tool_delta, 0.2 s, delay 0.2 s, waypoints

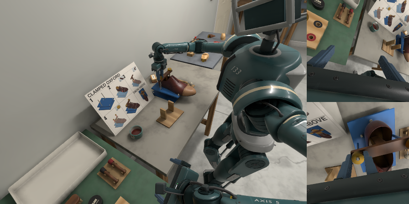R -10 623 950, 0 100 0, 61 0 79, 28. L -7 557 235, -43 68 59, 48 -38 79, 110. Base. Camera 1634, -6 66 74, 100 9 0

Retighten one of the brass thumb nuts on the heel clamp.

R500500499500500531472 L500500500500499501500 B500500500
